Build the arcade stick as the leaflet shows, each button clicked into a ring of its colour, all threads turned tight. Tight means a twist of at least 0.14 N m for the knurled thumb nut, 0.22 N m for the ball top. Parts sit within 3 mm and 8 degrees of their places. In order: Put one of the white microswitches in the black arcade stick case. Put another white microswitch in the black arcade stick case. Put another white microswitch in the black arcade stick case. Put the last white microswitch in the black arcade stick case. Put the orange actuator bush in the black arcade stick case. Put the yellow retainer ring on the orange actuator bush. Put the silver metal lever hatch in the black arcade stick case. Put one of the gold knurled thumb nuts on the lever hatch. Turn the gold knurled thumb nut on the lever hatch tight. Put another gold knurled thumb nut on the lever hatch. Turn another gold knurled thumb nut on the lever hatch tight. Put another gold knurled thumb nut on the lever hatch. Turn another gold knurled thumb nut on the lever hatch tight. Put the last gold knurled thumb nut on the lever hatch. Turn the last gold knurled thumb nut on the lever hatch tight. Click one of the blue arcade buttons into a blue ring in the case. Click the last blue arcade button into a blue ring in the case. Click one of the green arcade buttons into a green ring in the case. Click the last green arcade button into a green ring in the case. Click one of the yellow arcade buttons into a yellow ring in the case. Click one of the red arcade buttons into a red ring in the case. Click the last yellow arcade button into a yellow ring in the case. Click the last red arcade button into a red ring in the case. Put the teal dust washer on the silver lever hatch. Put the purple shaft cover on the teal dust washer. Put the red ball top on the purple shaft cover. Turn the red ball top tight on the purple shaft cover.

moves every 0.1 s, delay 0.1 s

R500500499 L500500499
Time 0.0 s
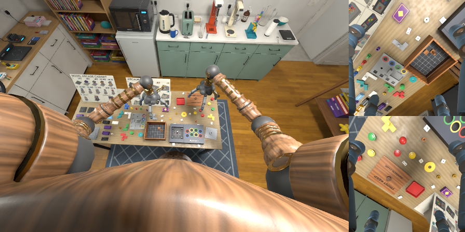C566 R561707384500600500401500511195t500390679i609500679m500609679r391500679e617642296 L460709366500600500599500489196t500610679i610500679m500390679r390500679e383644296

R500494499t500506500i494500500m500494500r506500500 L496496497500501500500
R500484498t500512500i489500500m500489500r511500500 L489488494500503500500
R500473498t500511500i489500500m500489500r511500500 L481479491500506500500
R500463498t500509500i489500500m500489500r511500500 L475471489500509500500e476482496
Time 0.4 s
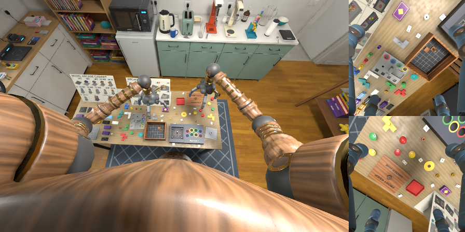C566 R561700384500600500401500511179t500401679i599500679m500599679r401500679e618641297 L456704364500600500599500485196t500610679i610500679m500390679r390500679e378642294

R500456499t500506500i489500500m500489500r511500500e510481516 L470464487500510500500e471477494
R500452499t500505500i489500500m500489500r511500500e520466522 L465459485500511500500e468474491
R501450500t500505500i489500500m500489500r511500500e528451527 L462456484499512500500e467471489
R502450500t500507500i489500500m500489500r511500500e530442529 L461455484499513500500e468469488
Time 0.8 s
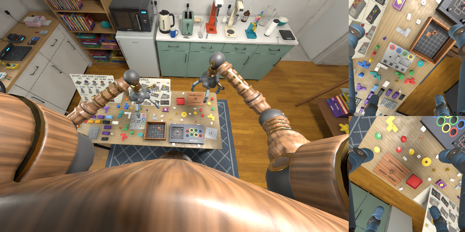C566 R561679384500600501401500511159t500408679i587500679m500587679r413500679e627628304 L441687359500600501595500468196t500610679i610500679m500390679r390500679e365631288

R501453499t500508500i489500500m500489500r511500500e526441526 L461455484499513500500e469468486
R501457499t500508500i489500500m500489500r511500500e521444522 L461454483499513501500e471467485
R501465499t500508500i489500500m500489500r511500500e514456516 L461454483499513501500e473466484
R501474498t500509500i489500500m500489500r511500500e508468512 L461454483499513500500e474466482
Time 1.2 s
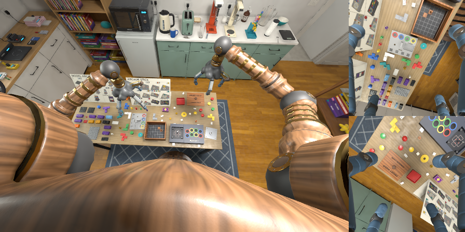C566 R561661384501600501401501511136t500418679i574500679m500574679r426500679e636606313 L424667352500600501586500450196t500610679i610500679m500390679r390500679e351618279

R501485498t500509500i488500500m500488500r512500500e504479508 L461454483499513500500e476466481
R501494499t500509500i488500500m500488500r512500500e501489505 L462455484499512500500e479466480
Rt500509500i488500500m500488500r512500500 L466460486499511501500e478457483
Rt500511500i487500500m500487500r513500500 L471465487499510501500e476444484
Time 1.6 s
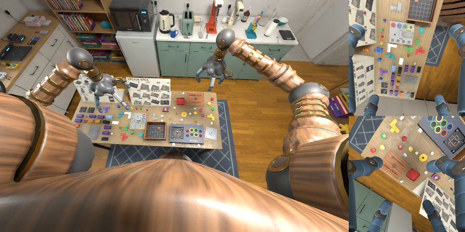C566 R561657384500600500401500511111t500429679i560500679m500560679r440500679e638600315 L408648345500600501576500434196t500610679i610500679m500390679r390500679e341602268

Rt500512500i487500500m500487500r513500500 L478472490499507500500e480442488
Rt500512500i487500500m500487500r513500500 L484479492500505500500e485449488
Rt500513500i487500500m500487500r513500500 L491488495500503500500e491466493
Rt500513499i487500499m500487499r513500499 L497495497
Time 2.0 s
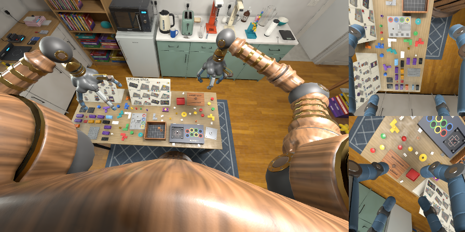C566 R561657384500600500401500511081t500444679i545500679m500545679r455500679e638600315 L400638342500600500569500428196t500610679i610500679m500390679r390500679e335582262

Rt500513499i487500499m500487499r513500499
Rt500513500i487500500m500487500r513500500
Rt500512500i488500500m500488500r512500500 L501501499
Rt500512500i488500500m500488500r512500500
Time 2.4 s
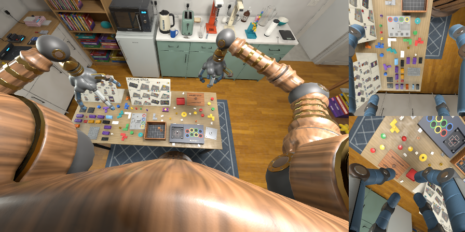C566 R561657384500600500401500511050t500461679i530500679m500530679r470500679e638600314 L400638342500600500570500428196t500610679i610500679m500390679r390500679e335581261

Rt500512500i494500500m500494500r506500500
R502501497t500512500i494500500m500494500r506500500 L502500497
R502501497t500512500i495500500m500495500r505500500 L502501497
Rt500501499i495500498m500495498r505500498
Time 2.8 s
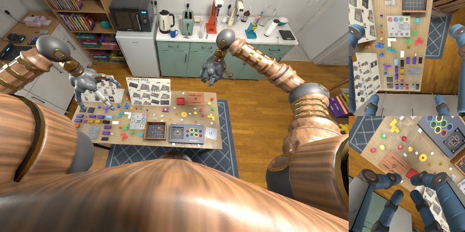C566 R561657384500600500401500511027t500475679i522500679m500522679r478500679e638600314 L400638342500600500570500428196t500610679i610500679m500390679r390500679e335581261

Rt500502498i491500496m500491496r509500496
Rt500503500i499500500m500499500r501500500
Rt500505499i497500499m500497499r503500499 L501500498 B500500501
Rt500504499i498500499m500498499r502500499 B497498508
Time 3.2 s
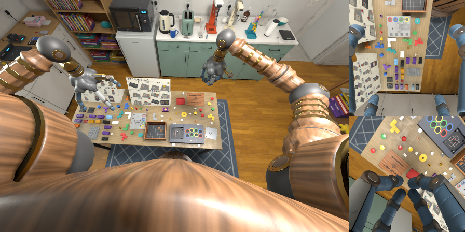C566 R561657384500600500401500511018t500479678i517500678m500517678r483500678e638600314 L400638342500600500570500428196t500610679i610500679m500390679r390500679e335581261

Rt500501501i502500501m500502501r498500501 B493494521
Rt500500501i500500501m500500501r500500501 B487488537
Rt500502499i498500499m500498499r502500499 B483484550
Rt500501500i502500501m500502501r498500501 B480481560
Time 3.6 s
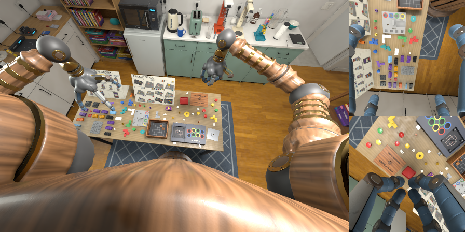C566 R562657383500600500401500511016t500481678i516500678m500516678r484500678e639600312 L400638341500600500570500428196t500610679i610500679m500390679r390500679e335581259

Rt500500501i503500501m500503501 B478480567
B476478570
B477478569
B479480565
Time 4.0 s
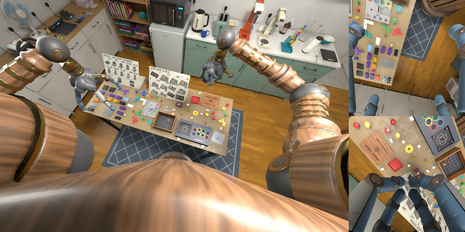C566 R562657384500600500401500511018t500481679i519500679m500519679r482500679e640600312 L400638342500600500570500428196t500610679i610500679m500390679r390500679e335581267

B482483558
B485486547
B489490533
B495495518
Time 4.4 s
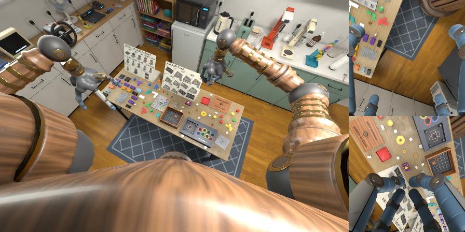C566 R563656386501600500401501510019t500481679i519500679m500519679r481500679e641600316 L402638343501600501570500428196t500610679i610500679m500390679r390500679e337581268

hold
hold
hold
hold
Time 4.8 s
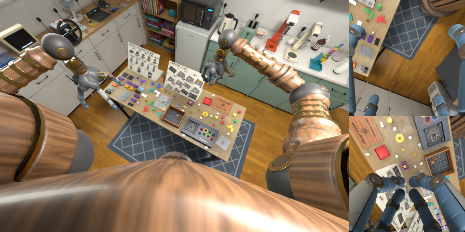C566 R565657387500600500401500511019t500481679i519500679m500519679r481500679e642600315 L404638344500600500569500428196t500610679i610500679m500390679r390500679e338581268

hold
hold
hold
hold
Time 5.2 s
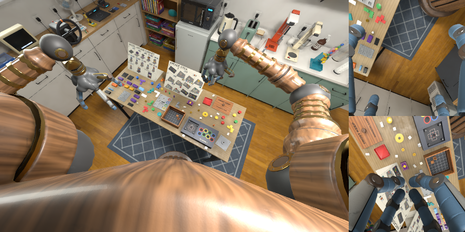C566 R565656386500600500401500511019t500481679i519500679m500519679r481500679e643600317 L403638344500600501570500428196t500610679i610500679m500390679r390500679e338581268

hold
hold
R502503501
R501504500 L501503499
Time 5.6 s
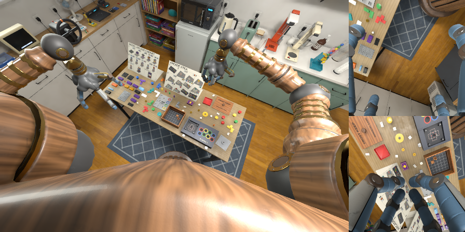C566 R565657386500600500401500511019t500481679i519500679m500519679r481500679e642600316 L403638344500600500570500428196t500610679i610500679m500390679r390500679e338581267

R501507500e496504505 L501507499e499507488
R501511500e496509506 L501511500e499512490
R501515501e496512506 L501514502e499515490
R502517502e496514505 L502516503e499516490
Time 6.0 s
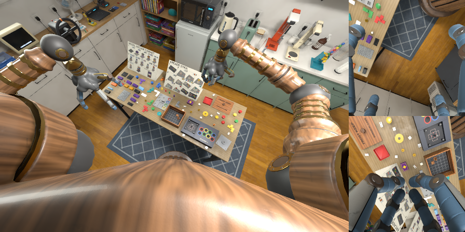C566 R565656386500600500401500511019t500481679i519500679m500519679r481500679e642600316 L403638344500600500570500428196t500610679i610500679m500390679r390500679e338581268

R502521502e496516505 L503520502e499519490
R502524502e496519505 L502523501e499522489
R501526501e496521505 L502525501e499524489
R501528501e495522504 L501527501e500525489
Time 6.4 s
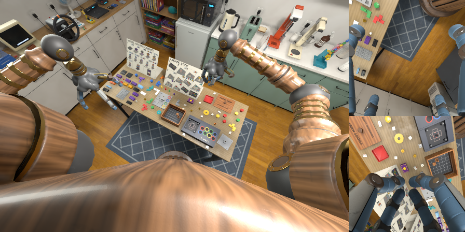C566 R565657386500600500401500511019t500481679i519500679m500519679r481500679e642599316 L403638344500600500570500428196t500610679i610500679m500390679r390500679e338580267

R501524501e496519504 L501523501e499522489
R501522501e496518505 L501521501e499520490
R501522501e496518505 L502521502e499521491
R502522501e496518505 L502521502e499521490
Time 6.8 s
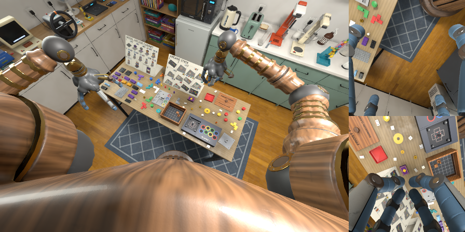C566 R565658386500600500401500511019t500481679i519500679m500519679r481500679e642601316 L403640344500600500570500428196t500610679i610500679m500390679r390500679e338582267

R502521501e497517505 L502520501e499519490
R501522501e496518505 L502521501e499520490
R501521501e496518505 L502520501e499520490
R501522501e496518505 L501521501e499521490
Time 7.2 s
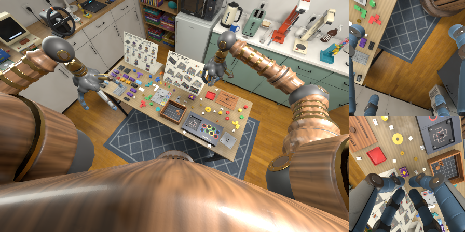C566 R564658386500600500401500511019t500481679i519500679m500519679r481500679e642600316 L403640344500600500570500428196t500610679i610500679m500390679r390500679e338581267

R502522501e497518505 L501521501e499521490
R502523501e496519505 L502522502e499522491
R501522501e496519505 L502521502e499521491
R501522501e496518505 L502521501e499520491
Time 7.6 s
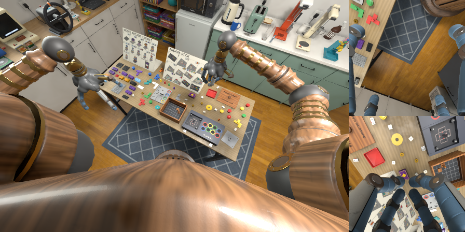C566 R565658386500600500401500511019t500481679i519500679m500519679r481500679e642601316 L403640344500600500570500428196t500610679i610500679m500390679r390500679e338582267

R501521501e497517505 L502520501e499520490
R501523501e496518505 L502522501e499522490
R501523501e496519505 L501522501e499522490
R502522502e496519505 L501521501e499521491
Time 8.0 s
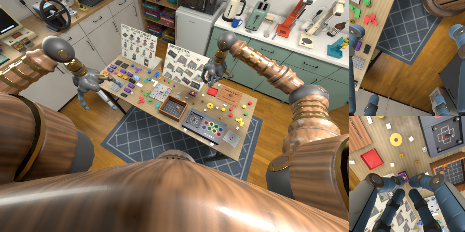C566 R564658386500600500401500511019t500481679i519500679m500519679r481500679e642600316 L403640344500600500570500428196t500610679i610500679m500390679r390500679e338581267

R502521502e497518505 L501520501e499520491
R501523501e497519504 L502522501e499522491
R501523501e497519504 L502522501e499522491
R501523501e497519504 L502523501e499522491
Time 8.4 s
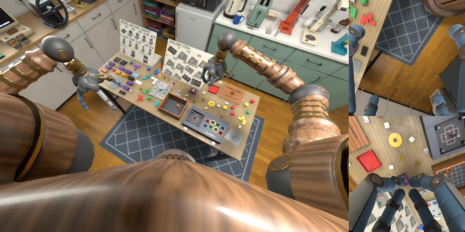C566 R564658386500600500401500511019t500481679i519500679m500519679r481500679e642600316 L403639344500600500570500428196t500610679i610500679m500390679r390500679e338581267

R501522501e497518504 L501522502e499521491
R501522501e497518504 L501520502e499520491
R502522501e497518504 L502521501e499520491
R501522501e497518504 L502521501e499520491
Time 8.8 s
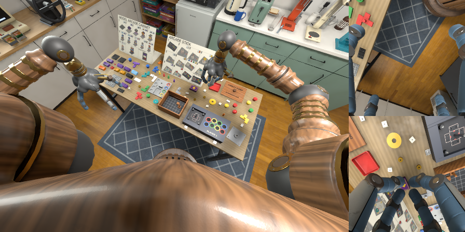C566 R564658386500600500401500511019t500481679i519500679m500519679r481500679e641601316 L403640344500600500570500428196t500610679i610500679m500390679r390500679e338582267

R501522501e497517504 L501521501e499520491
R501521501e497517505 L501519501e499520491
R501522501e497518504 L502521501e499522491
R501521501e497517504 L502520501e499520492
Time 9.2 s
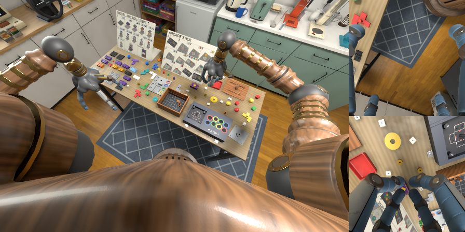C566 R564658386500600500401500511019t500481679i519500679m500519679r481500679e641600316 L403639344500600500570500428196t500610679i610500679m500390679r390500679e338581266

R501521501e497517504 L501521501e499520492
R502522501e497518504 L501521501e499521491
R501522501e497518504 L501521501e499521491
R501521501e497517504 L501520501e499520492
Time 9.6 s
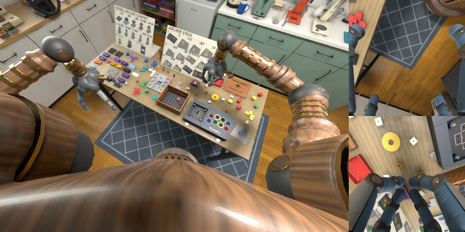C566 R564658386500600500401500511019t500481679i519500679m500519679r481500679e641600316 L403640344500600500570500428196t500610679i610500679m500390679r390500679e338581266

R501521501e497517504 L502520501e499519492
R501521501e497517504 L502520501e499519492
R501521501e497517504 L501520501e499520492
R501519501e498516505 L501518501e499519492
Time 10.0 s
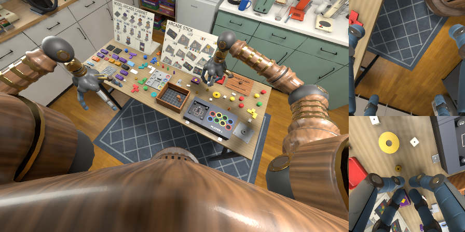C566 R564658386500600500401500511019t500481679i519500679m500519679r481500679e641600316 L403640344500600500570500428196t500610679i610500679m500390679r390500679e338581266

R501516501e498515505 L501515501e499518493
R501513501e498512505 L502512501e499514493
R502510501e497506504 L502509501e498509493
R502506501e497502504 L501506501
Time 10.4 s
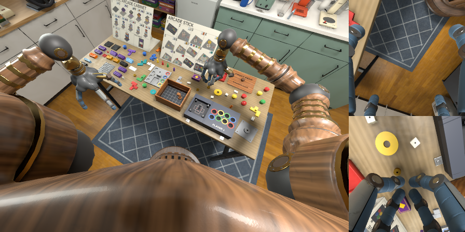C566 R564656386500600500401500510019t500481679i519500679m500519679r481500679e641600316 L403637344500600500570500428196t500610679i610500679m500390679r390500679e337580266

R501504501
hold
hold
R497497503
R490493506500497500500
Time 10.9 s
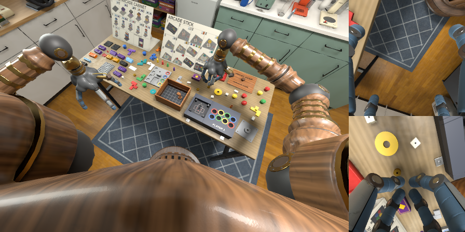C566 R564656386500600500401500511019t500481679i519500679m500519679r481500679e641601316 L403638344500600500570500428196t500610679i610500679m500390679r390500679e337581267

R480500511500488500500
R470510515500479500500
R461517520500473500500
R456519522500471500500e461491533
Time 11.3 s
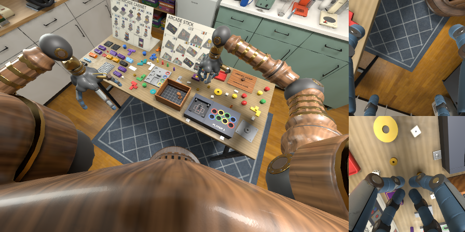C566 R553656391500600500401500488019t500481679i519500679m500519679r481500679e631598326 L403638344500600500570500428196t500610679i610500679m500390679r390500679e337581267

R458518521500474501500e462492529
R465515518501478501500e466495523
R474512513501483501500e473496517
R482509509501488501500
